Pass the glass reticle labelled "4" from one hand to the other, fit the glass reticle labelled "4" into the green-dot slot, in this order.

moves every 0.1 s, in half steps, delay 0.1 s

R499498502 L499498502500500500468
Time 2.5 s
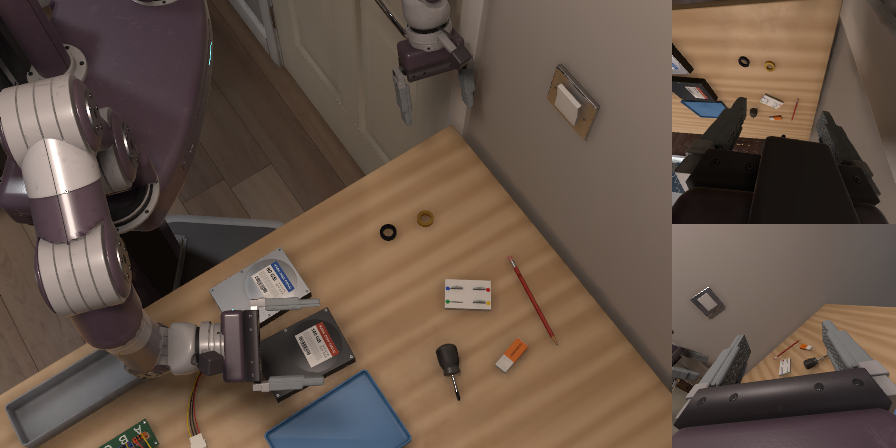C566 R479788333600507506503533406094e419716334 L524809436513590458595502532094e477701466

L500494496498496499500
L503488483497492496500
L509480464495482493500
L516472443492472489500
L523472426490464485500
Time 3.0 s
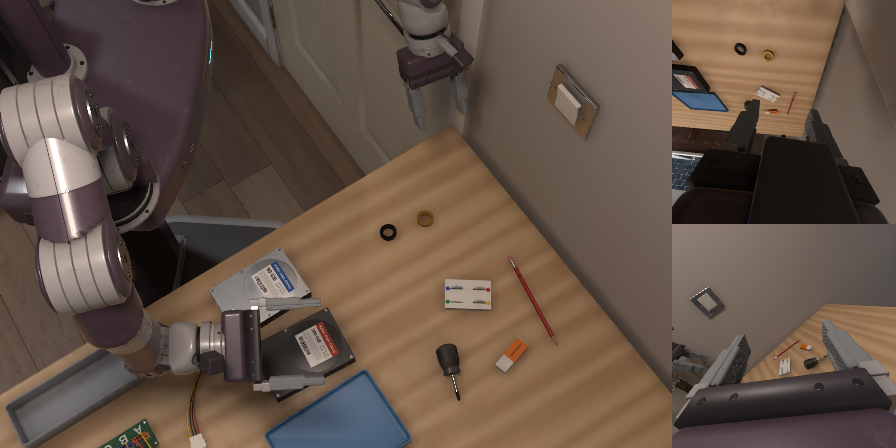C566 R479788333600507506503533406094e419716334 L526805428522588457590499544062e473699462

L526478416489458482500
L529484411489456482500
L529488411489454482500
L529492411487454482500
L528494413488454480500
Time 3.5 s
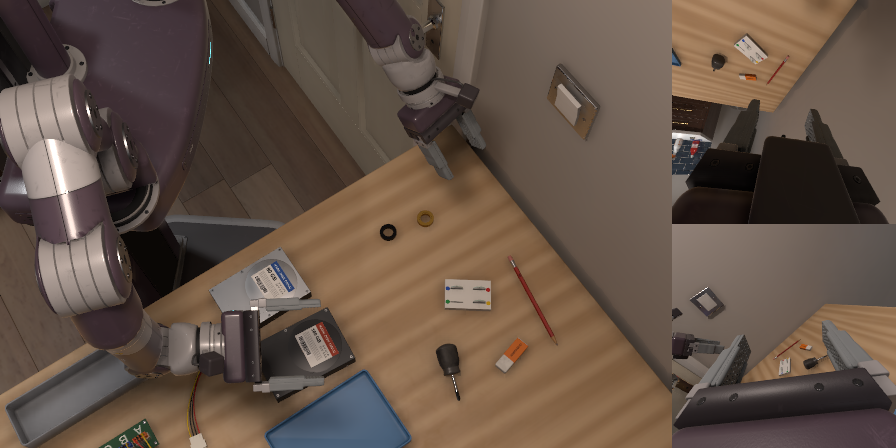C566 R479789333600507506503533406094e419716334 L534802405550578463566494575062e462707449

L527496414488456480500
L526498413487456482500
L525508415486456481500
Re501500498 L526520416488456480500e497596427
L524528420488458480500
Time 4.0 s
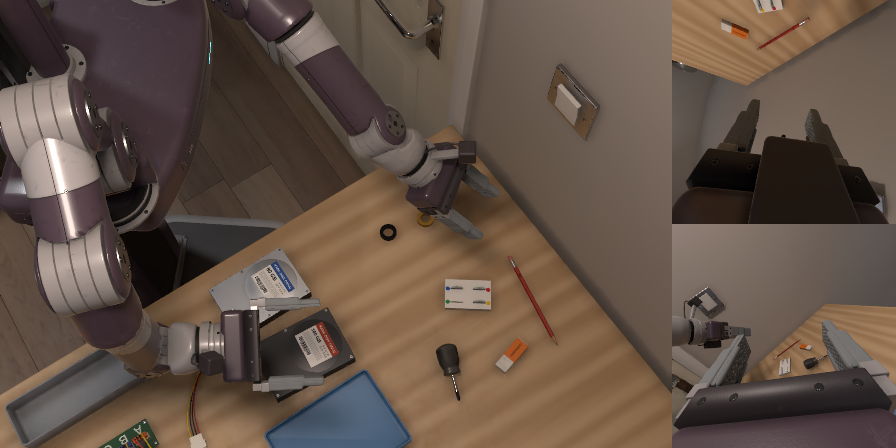C566 R479788333600507506503533406094e419716334 L540805382572567481530495595062e455732436

L521532425488462480500
L515528444490470485500e514564430
L509518464492478489500
L505506480495488493500e506520469
hold
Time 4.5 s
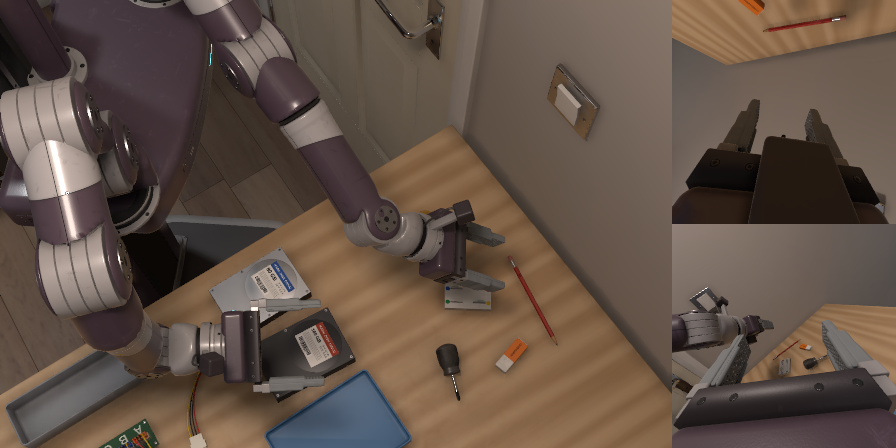C566 R479789333600507506503533406094e419716334 L544812369581558496505500600062e458747420

hold
hold
L499498502
hold
hold
R496506503 L498506503
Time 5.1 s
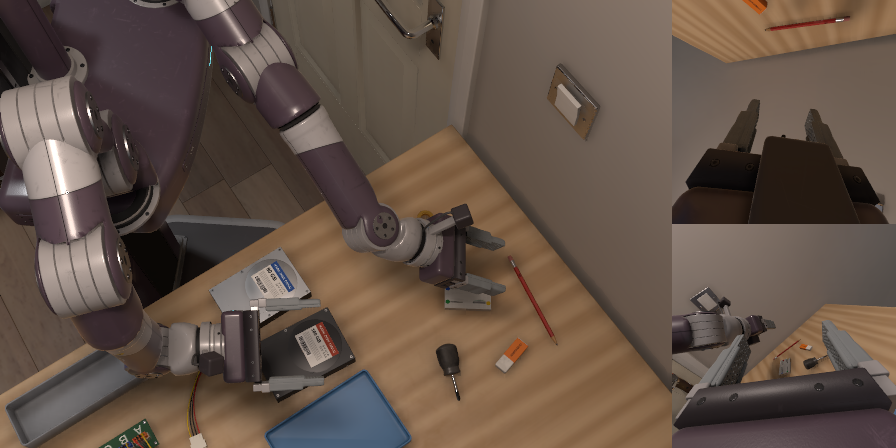C566 R479789333600507506503533406094e419716334 L544812368582558495506500600062e458747420

R496520503e500522500 L498518503e500524500
R498534503e499538502 L499534502e498540499
R498546503e499548502 L499548502e498552499
R499554502e501556498 L499554502e499556497
R499556502e500558496 L496554503e499556497
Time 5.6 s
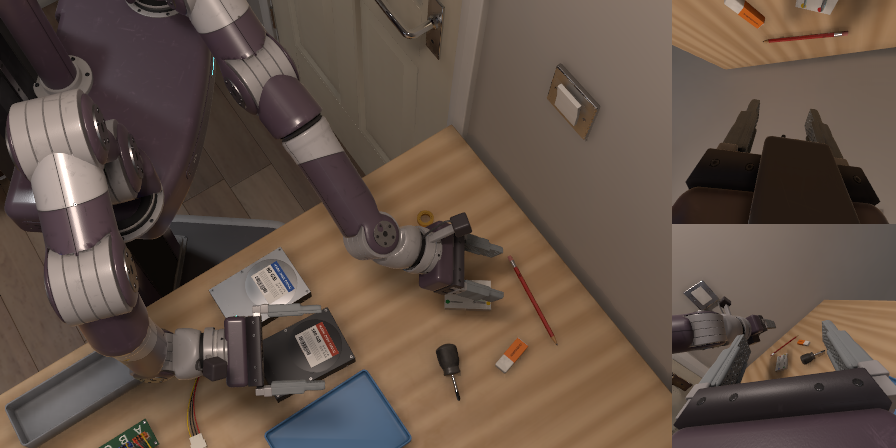C566 R478799333600507506503533406094e419727334 L544822368582558495506500600062e458758420

R499550502e499552497 L496550503e498552499
R496546503e498548499 L498548503e500550500
R496544503e500546500 L498544503e501548498
R498544503e500546500 L498544503e500548500
R499542502e500546500 L497542501e498546499
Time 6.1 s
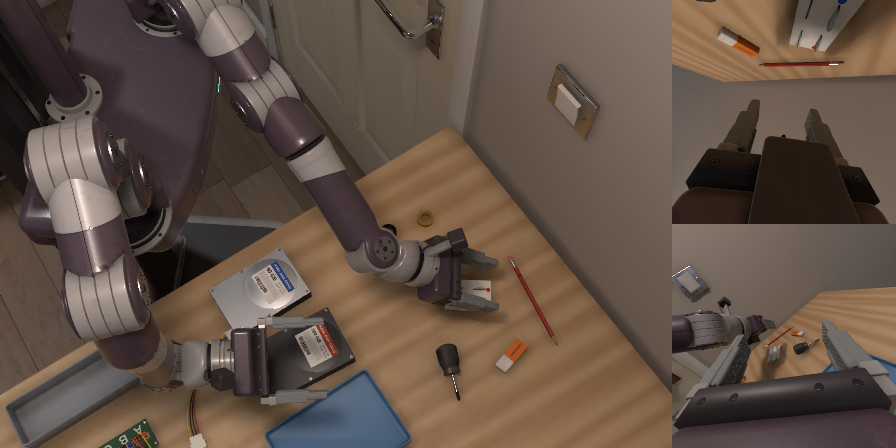C566 R478812333600507506503533406094e419740334 L544835369582558495506500600062e458770420

R499542502e500546500 L499542502e501546498
R499538502e500542500 L499538502e501542498
R499530502e499534502 L498530503e498536499
R496516503e498520503 L496516503e497524501
R496504503 Le498508499
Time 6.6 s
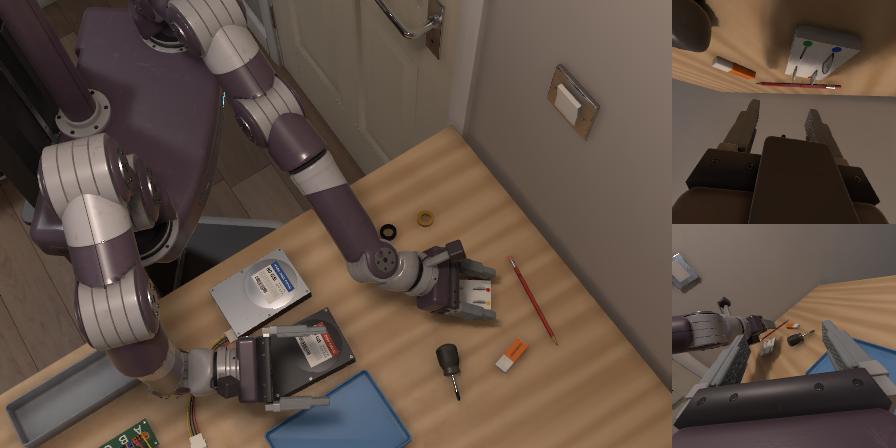C566 R479821333600507506503533406094e419749334 L544844369582558495506500600062e458780420

Re500504500 Le499502497
hold
L499500502
hold
L498500503501500498460
L498504503501500498460
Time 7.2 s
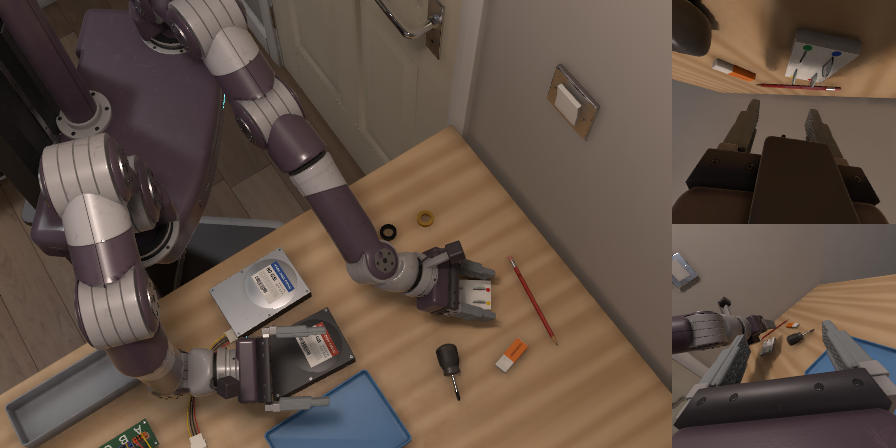C566 R478821333600507506503533406094e419749334 L544844368582558495506500600062e458780420

L497508505500500500462e502504497
L497512505e502500497
L496516507498500499500e502504497
L496518507e502508497
L497518505e503508495
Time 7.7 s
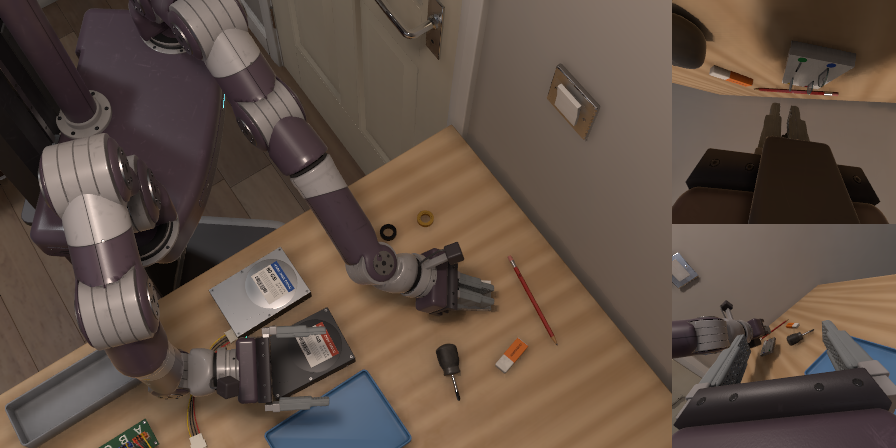C566 R478821333600507506503533406094e419749334 L544848369582557496505500600012e458781420

L498522503e503514495
R499498502 L498522503
L496518503
L497510501
L499504502
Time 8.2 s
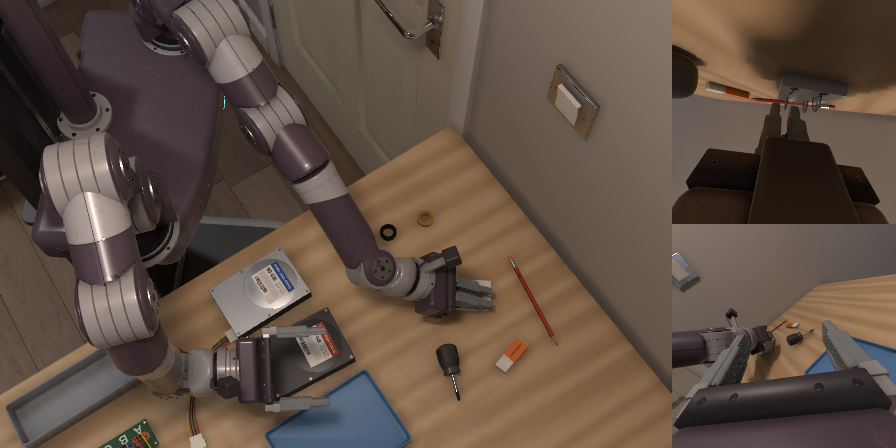C566 R479821333600507506503533406094e419749335 L544853370582557495505500600012e459785419

hold
hold
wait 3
L496496503
L495494504
hold
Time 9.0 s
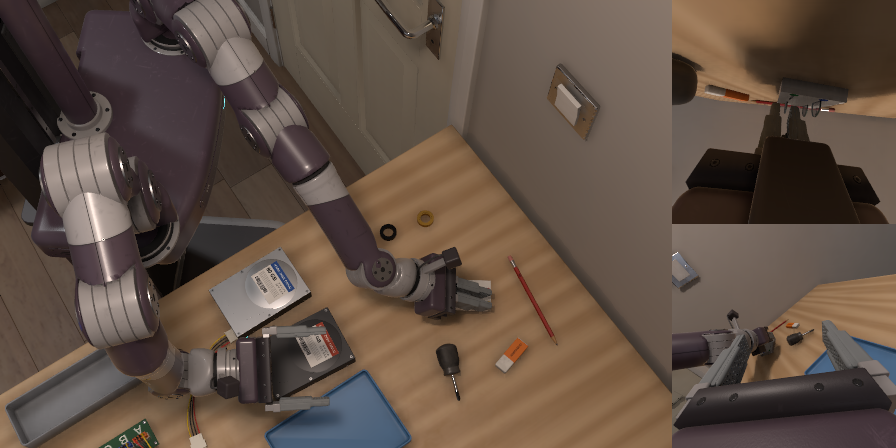C566 R478821333600507506503533406094e419749335 L544853370582557495505500600012e459785419

hold
L499498502
L499498502500500500488
hold
hold
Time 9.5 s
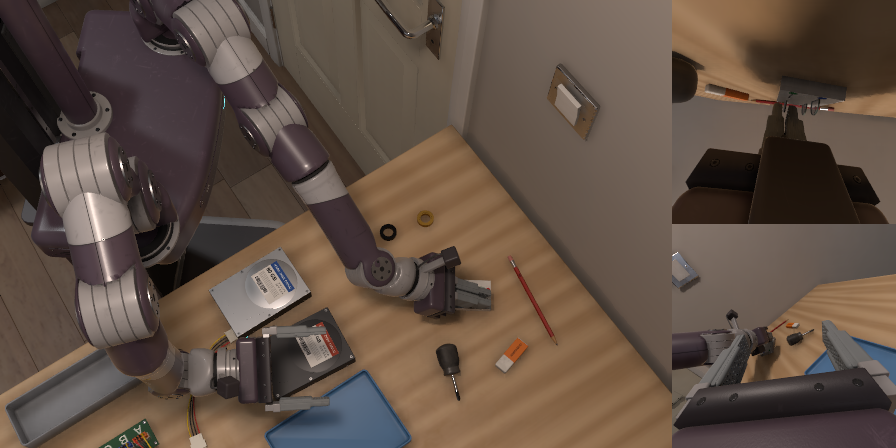C566 R478821333600507506503533406094e419749335 L544853370582557495506500600000e459785419

hold
hold
hold
hold
R498498503500500500460 L497492501
R498498503500500500460 L497486501
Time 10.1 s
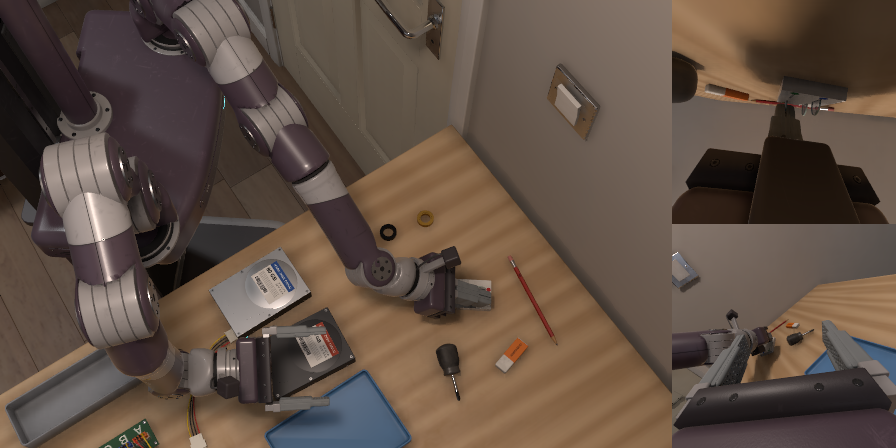C566 R478821333600507506503533406094e419749335 L544853370582557495506500600000e459784419

R499498502500500500460 L498472503
R499498502500500500476 L498458503503500499500
L491442504513506493500
L484434505527516488500
R502496505501496503500 L474430506546528480500
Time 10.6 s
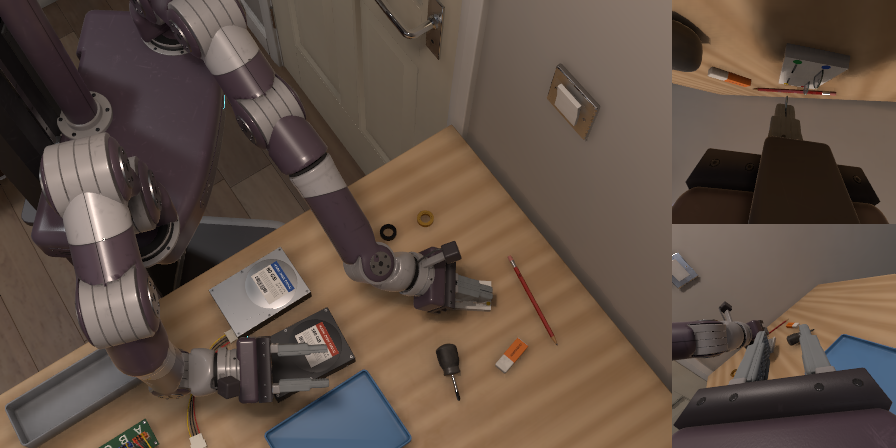C566 R479821333600507506503533406040e419749335 L543844370584555496509494599000e457774420

R509496512501492507500 L467428506560536474500
R521494521500484516500 L462428506569542470500
R529492526503478523500 L461430504572542469500
R533490530504474525500 L461442504572542469500
R535490531505472528500 L460456503570542468500
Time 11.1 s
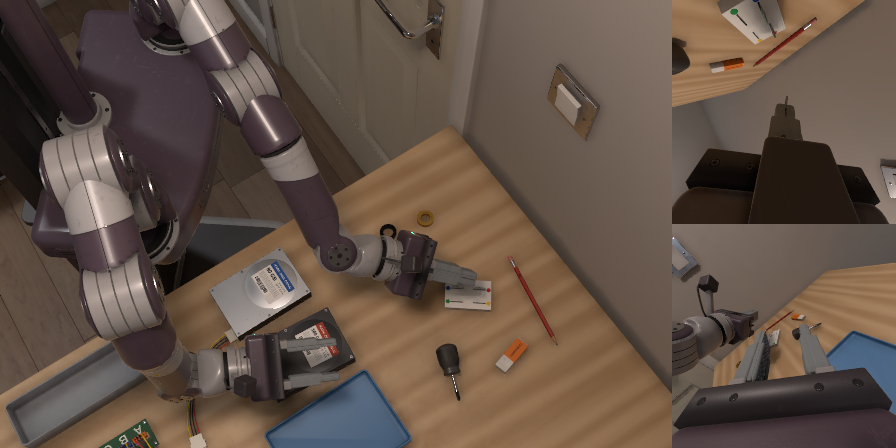C566 R484820337596519518511536407040e424741338 L534826371593536491531439573000e449761422

R535492531504472530500 L458474502570542468500
R535490531505472528500 L459486500569542470500
R533490530503472527500 L457494499569542470500
R533490530503472527500 L457496499570542468500
R533488530505472528500 L456498501572544469500
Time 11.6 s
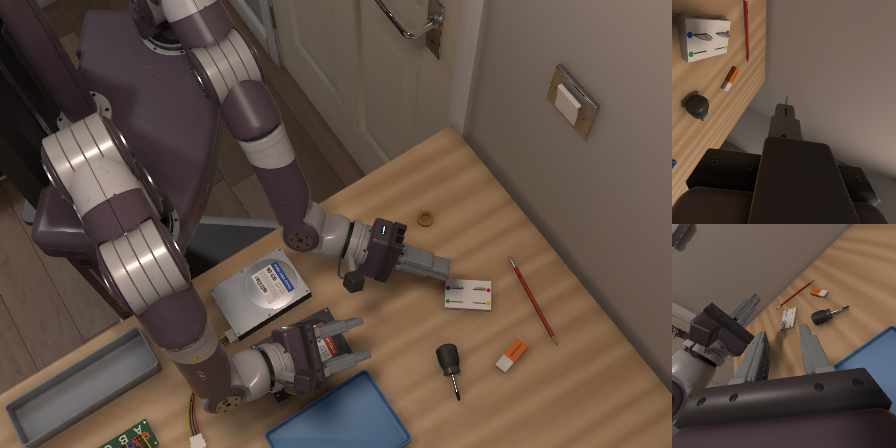C566 R494818345581540543523545414040e433731343 L523821371594521472524403510000e445756426

R532488529505472528500 L456500501572544469500
R529488530503472527500 L456500501569544470500
R532488529503472527500 L454502500569544470500
R532488529505474528500 L454502500570544468500
R530486528505474528500 L453504501570544468500
